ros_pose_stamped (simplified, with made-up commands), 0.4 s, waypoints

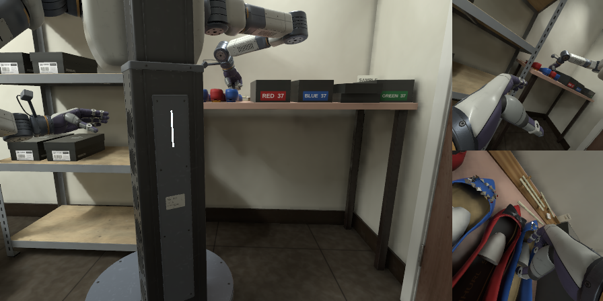R 388 -493 845, -21 -17 -96, 77 -64 -5, 42, tips 15 8 124, 15 86 125, 6 44 69, -10 41 61, -21 39 55. L 237 123 764, -30 -93 -23, -87 36 -34, 96, tips 15 12 123, 21 -106 124, 4 -106 125, -13 -107 122, -28 -104 102. Base. Camera -727 171 854, 85 -47 -21, -49 -87 0
right_pose: {position: {x: 0.3876, y: -0.4931, z: 0.8450}, orientation: {x: 0.896, y: 0.422, z: -0.132, w: 0.033}}
right_gripper: {position: 0.0417}
right_thumb: {thumb_x: 0.0147, thumb_y: 0.0082, thumb_z: 0.1243}
right_index: {index_x: 0.0146, index_y: 0.0856, index_z: 0.1254}
right_middle: {middle_x: 0.0064, middle_y: 0.0442, middle_z: 0.0690}
right_ring: {ring_x: -0.0102, ring_y: 0.0412, ring_z: 0.0612}
right_little: {little_x: -0.0213, little_y: 0.0390, little_z: 0.0554}
left_pose: {position: {x: 0.2373, y: 0.1225, z: 0.7644}, orientation: {x: 0.343, y: -0.707, z: 0.447, w: 0.428}}
left_gripper: {position: 0.0960}
left_thumb: {thumb_x: 0.0150, thumb_y: 0.0120, thumb_z: 0.1231}
left_index: {index_x: 0.0211, index_y: -0.1057, index_z: 0.1242}
left_middle: {middle_x: 0.0040, middle_y: -0.1062, middle_z: 0.1253}
left_ring: {ring_x: -0.0125, ring_y: -0.1069, ring_z: 0.1215}
left_little: {little_x: -0.0281, little_y: -0.1044, little_z: 0.1022}
base: {forward: 0.0000, left: 0.0000, turn_left: 0.000}

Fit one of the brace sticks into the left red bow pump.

right_pose: {position: {x: 0.3877, y: -0.4932, z: 0.8849}, orientation: {x: 0.896, y: 0.422, z: -0.131, w: 0.033}}
right_thumb: {thumb_x: 0.0147, thumb_y: 0.0079, thumb_z: 0.1243}
right_index: {index_x: 0.0146, index_y: 0.0854, index_z: 0.1253}
right_middle: {middle_x: 0.0064, middle_y: 0.0432, middle_z: 0.0740}
right_ring: {ring_x: -0.0102, ring_y: 0.0410, ring_z: 0.0651}
right_little: {little_x: -0.0216, little_y: 0.0388, little_z: 0.0596}
